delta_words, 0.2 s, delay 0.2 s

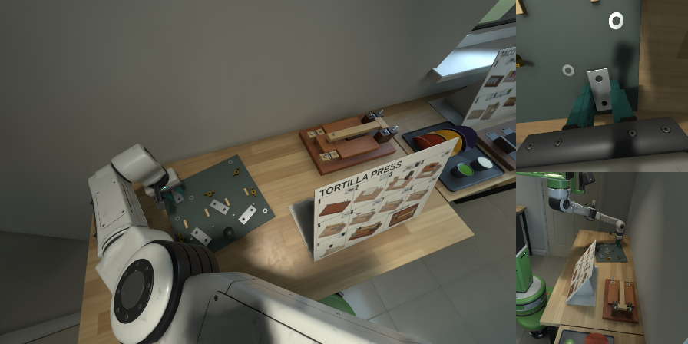R -299 596 215, 0 100 0, -84 0 -54, 27. Base. Head -17 63. Camera 619, 0 89 45, 100 0 0

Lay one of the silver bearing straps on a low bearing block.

R right 1 up 10 close 5 B500500500 E501500
